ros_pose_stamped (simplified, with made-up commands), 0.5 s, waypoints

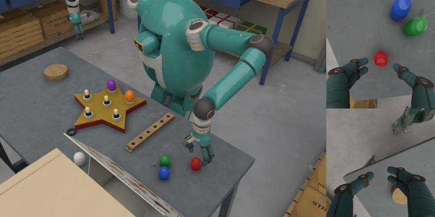R 319 -428 143, 0 1 -100, 15 99 1, 30, tips 0 -24 145, 12 23 146, -12 23 147. L 314 573 73, 0 0 -100, 0 -100 0, 56, tips 0 37 146, 12 -35 146, -12 -36 147. Base. Camera 866 1072 948, -46 -60 -66, -80 60 1
right_pose: {position: {x: 0.3190, y: -0.4277, z: 0.1429}, orientation: {x: 0.075, y: 0.997, z: 0.003, w: 0.001}}
right_gripper: {position: 0.0300}
right_thumb: {thumb_x: 0.0000, thumb_y: -0.0240, thumb_z: 0.1455}
right_index: {index_x: 0.0115, index_y: 0.0228, index_z: 0.1464}
right_middle: {middle_x: -0.0115, middle_y: 0.0234, middle_z: 0.1466}
left_pose: {position: {x: 0.3137, y: 0.5728, z: 0.0731}, orientation: {x: 1.000, y: 0.002, z: -0.002, w: 0.001}}
left_gripper: {position: 0.0556}
left_thumb: {thumb_x: 0.0000, thumb_y: 0.0369, thumb_z: 0.1456}
left_index: {index_x: 0.0115, index_y: -0.0353, index_z: 0.1462}
left_middle: {middle_x: -0.0115, middle_y: -0.0363, middle_z: 0.1469}
base: {forward: 0.0000, left: 0.0000, turn_left: 0.000}

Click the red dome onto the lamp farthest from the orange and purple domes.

right_pose: {position: {x: 0.3192, y: -0.4277, z: 0.1426}, orientation: {x: 0.075, y: 0.997, z: 0.003, w: 0.001}}
right_gripper: {position: 0.0302}
right_thumb: {thumb_x: 0.0000, thumb_y: -0.0237, thumb_z: 0.1453}
right_index: {index_x: 0.0115, index_y: 0.0236, index_z: 0.1465}
right_middle: {middle_x: -0.0115, middle_y: 0.0233, middle_z: 0.1467}
left_pose: {position: {x: 0.3146, y: 0.5710, z: 0.0297}, orientation: {x: 1.000, y: 0.002, z: -0.003, w: 0.001}}
left_gripper: {position: 0.0453}
left_thumb: {thumb_x: 0.0000, thumb_y: 0.0318, thumb_z: 0.1456}
left_index: {index_x: 0.0115, index_y: -0.0300, index_z: 0.1464}
left_middle: {middle_x: -0.0115, middle_y: -0.0313, middle_z: 0.1469}
